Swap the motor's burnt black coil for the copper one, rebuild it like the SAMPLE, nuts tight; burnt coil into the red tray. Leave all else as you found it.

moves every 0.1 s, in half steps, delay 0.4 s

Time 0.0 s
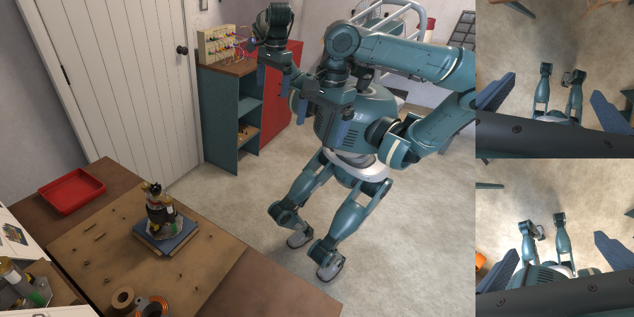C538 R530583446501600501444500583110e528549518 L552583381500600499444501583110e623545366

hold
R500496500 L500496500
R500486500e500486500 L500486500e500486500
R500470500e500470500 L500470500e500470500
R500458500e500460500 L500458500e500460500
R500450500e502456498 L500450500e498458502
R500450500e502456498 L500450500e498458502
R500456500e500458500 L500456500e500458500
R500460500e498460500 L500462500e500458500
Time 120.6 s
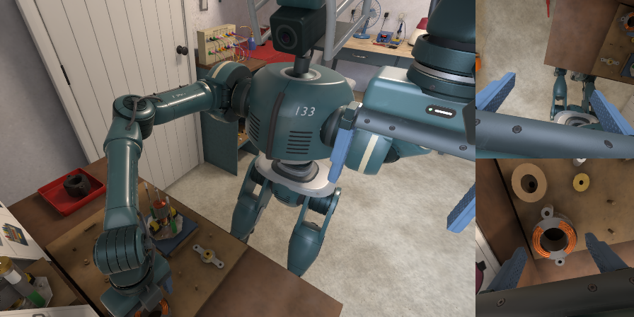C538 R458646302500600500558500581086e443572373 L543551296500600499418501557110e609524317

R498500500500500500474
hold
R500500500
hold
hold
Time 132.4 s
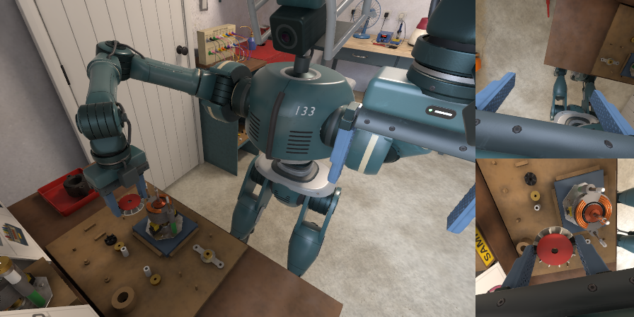C538 R443610351500600500558500581059e419551422 L543551296500600499418501557110e609524317

Re499500508
hold
hold
hold
R500508500
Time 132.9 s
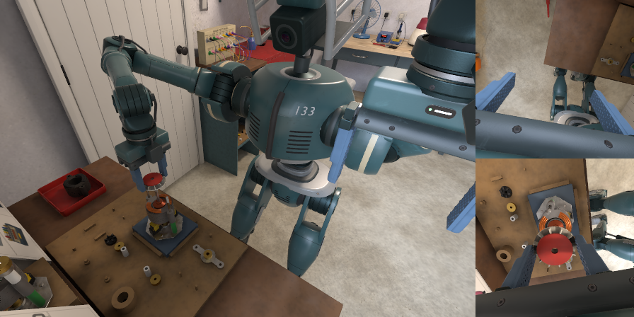C538 R449610364500600501558500581059e418552432 L543551296500600499418501557110e609524317

R500516502
R500522502
R500524500
R500524500
R502524500
R500516500
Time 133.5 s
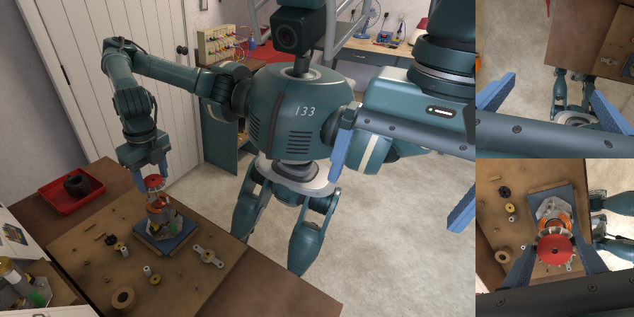C538 R449612364500600501558499581059e417553432 L543551296500600499418501557110e609524317

R500506500
hold
hold
R500526500
R500548500
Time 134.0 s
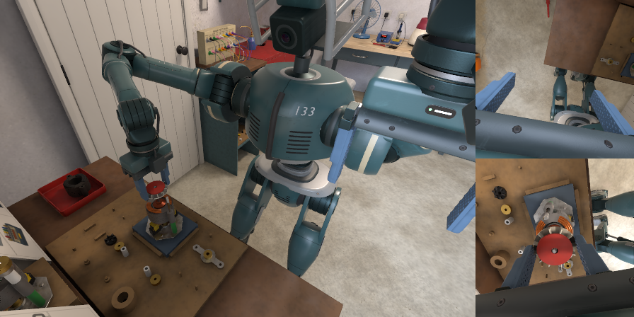C538 R449618364500600501558499581059e417555431 L543551296500600499418501557110e609524317

R500548500e496510494
R500532500498502500500
R500516500
hold
hold
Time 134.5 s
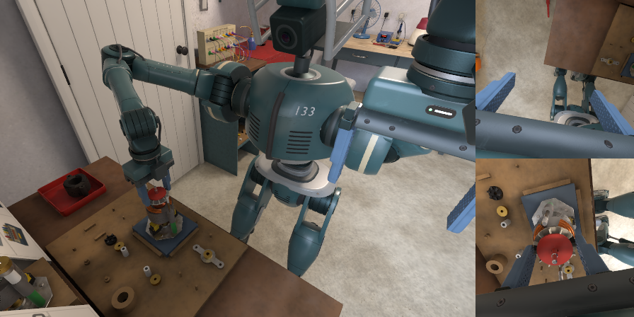C538 R449625364500600501558499581059e416557430 L543551296500600499418501557110e609524317

R500502500500500500517
hold
hold
hold
R500494500
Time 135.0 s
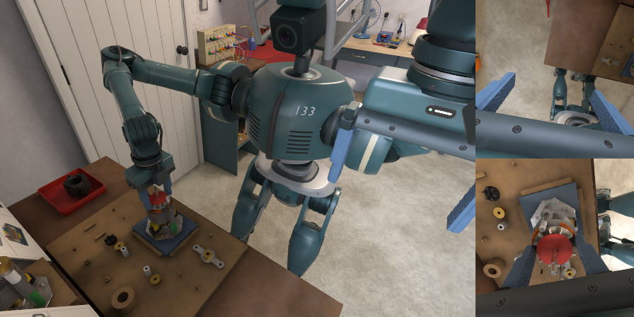C538 R449627364500600500559500581063e416558430 L543551296500600499418501557110e609524317

R500468500
R500438500
R498418498
R492416493502498500460
R470442474502498500460
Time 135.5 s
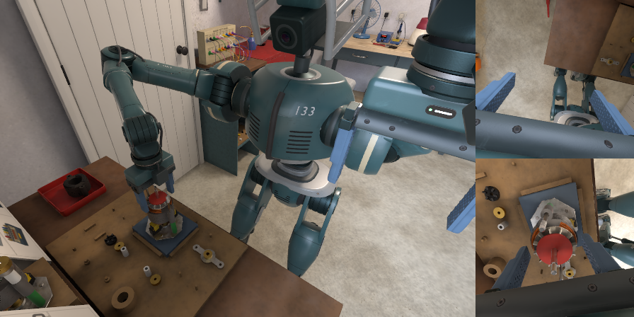C538 R449625364500600500559500581076e416557431 L543551296500600499418501557110e609524317

R448476450502500500460e504488474
R431500435500500498462e505494458
R425514430500500500500
R431540437
R442566447
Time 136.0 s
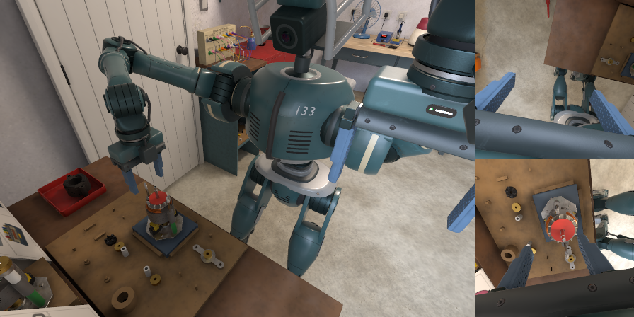C538 R443608358500600501558499581057e418552429 L543551296500600499418501557110e609524317

R462592467
R483606485
R494612496
R500608500e495540486
R502590500e497532488
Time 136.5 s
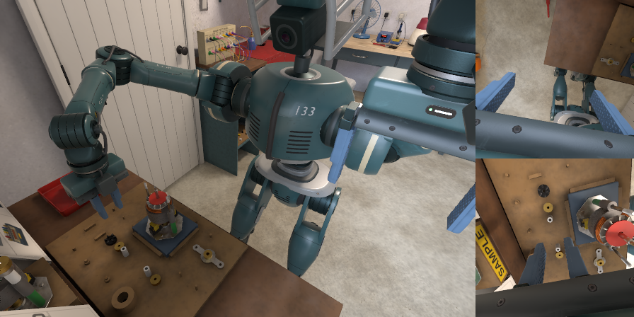C538 R427624343501600501558499581028e418557417 L543551296500600499418501557110e609524317

R500564500e499524490
R500534500
hold
hold
hold
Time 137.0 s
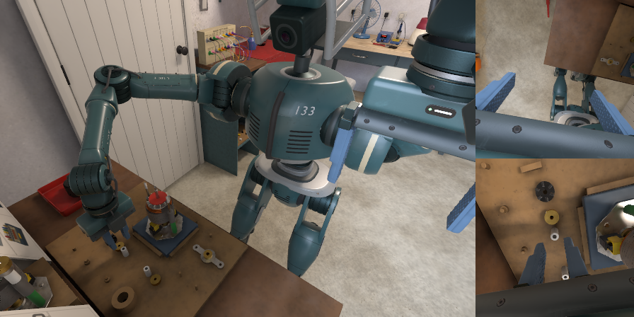C538 R427646342500600501558499581028e417567413 L543551296500600499418501557110e609524317

R500518500
R500536500
R500540502
R500532500
R500518500
R500506500
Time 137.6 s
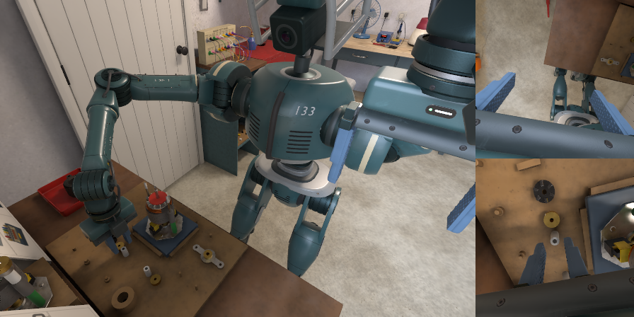C538 R427650343500600500558500581028e417570412 L543551296500600499418501557110e609524317

hold
R500500500500498500472
hold
hold
hold
